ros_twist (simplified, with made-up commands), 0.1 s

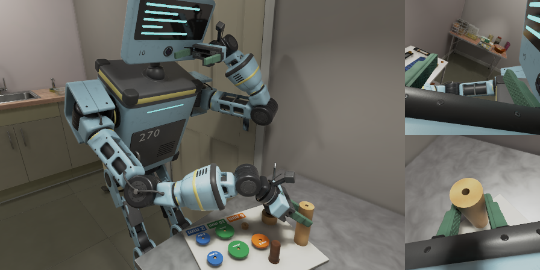R 703 76 103, 60 56 -57, 67 -74 -1, 38. L 303 11 533, 15 -98 -14, -98 -17 13, 110. Base. Camera 915 -541 580, -67 65 -35, 70 71 -1

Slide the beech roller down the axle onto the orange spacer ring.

right_twist: {linear: {x: -0.001, y: 0.001, z: 0.071}, angular: {x: 0.00, y: 0.00, z: 0.00}}
right_gripper: {position: 0.031}
left_twist: {linear: {x: 0.000, y: 0.000, z: 0.000}, angular: {x: 0.00, y: 0.00, z: 0.00}}
left_gripper: {position: 0.110}
cmd_vel: {linear: {x: 0.000, y: 0.000}, angular: {z: 0.00}}
